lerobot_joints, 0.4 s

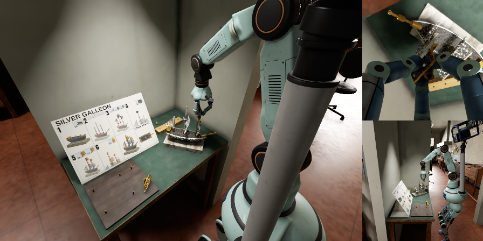R joints 13 9 115 -4 52 -48, 377 -105 223, -6 -7 -100, 79 61 -9, 5, tips 0 -9 146, 11 6 145, -9 4 145. Torso joints 285. Base. Camera -75 465 705, 58 -56 -60, -67 -74 5
{"j1.pos": 12.7, "j2.pos": 8.6, "j3.pos": 115.2, "j4.pos": -3.6, "j5.pos": 51.7, "j6.pos": -48.2, "grip.pos": 4, "thumb_x.pos": 0.0, "thumb_y.pos": -9.1, "thumb_z.pos": 145.7, "index_x.pos": 10.8, "index_y.pos": 5.7, "index_z.pos": 145.2, "middle_x.pos": -9.5, "middle_y.pos": 4.4, "middle_z.pos": 145.4, "t1.pos": 284.9, "forward.pos": 0.0, "left.pos": 0.0, "turn_left.pos": 0.0}

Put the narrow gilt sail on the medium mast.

{"j1.pos": 12.4, "j2.pos": 11.7, "j3.pos": 116.8, "j4.pos": -4.2, "j5.pos": 47.4, "j6.pos": -47.7, "grip.pos": 0, "thumb_x.pos": 0.0, "thumb_y.pos": -2.5, "thumb_z.pos": 142.3, "index_x.pos": 2.8, "index_y.pos": 0.9, "index_z.pos": 140.5, "middle_x.pos": 0.0, "middle_y.pos": -0.6, "middle_z.pos": 140.4, "t1.pos": 284.9, "forward.pos": 0.0, "left.pos": 0.0, "turn_left.pos": 0.0}
